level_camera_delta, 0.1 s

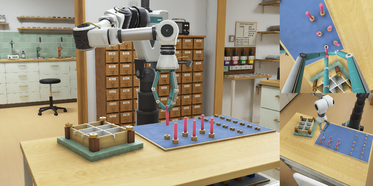R 106 247 1196, 0 100 0, -49 0 -87, 7, tips 0 -8 199, 10 6 199, -9 5 199. Base. Camera 1145, 0 16 99, 100 0 0

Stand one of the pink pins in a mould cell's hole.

R500495500500500500493t500508497i487493495m513493495 B500500500
